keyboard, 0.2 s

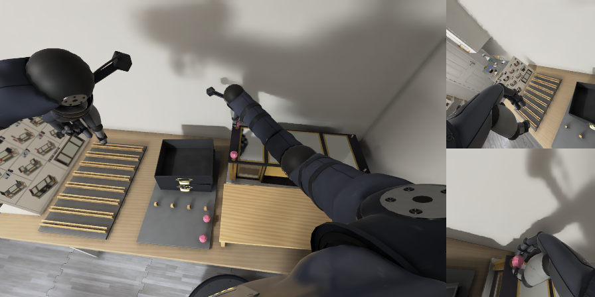R 61 624 633, -5 99 -9, 45 11 89, 20, tips 14 30 124, 23 65 125, 6 65 125, -10 41 58, -21 41 52. L -297 352 315, 0 100 -1, 82 0 -57, 29, tips 15 -25 124, 24 -68 125, 7 -69 125, -10 -40 66, -21 -39 60. Base. Head -25 52. Camera 827, 0 79 62, 100 0 0

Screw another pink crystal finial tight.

R> e20 x15 thumb 0 -1 1 ring -1 0 -1
